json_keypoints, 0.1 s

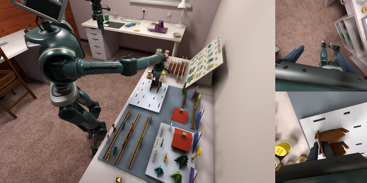R 608 -206 931, 0 0 -100, -71 -70 0, 19. L 338 244 1201, 0 0 -100, 0 -100 0, 110. Base. Camera 161 -849 1601, 29 64 -71, 91 -40 0
{"right": {"points": [608.0, -205.9, 1051.5, 622.1, -192.1, 931.5, 594.0, -219.7, 931.5]}, "left": {"points": [338.1, 243.6, 1321.0, 338.3, 178.6, 1201.0, 338.2, 308.6, 1201.1]}, "base": [0.0, 0.0, 0.000]}

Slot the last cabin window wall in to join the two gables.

{"right": {"points": [608.0, -205.9, 1062.5, 622.1, -192.1, 942.5, 594.0, -219.7, 942.5]}, "left": {"points": [338.1, 243.6, 1320.9, 338.2, 178.6, 1200.8, 338.1, 308.6, 1200.9]}, "base": [-0.1, -0.1, 0.000]}
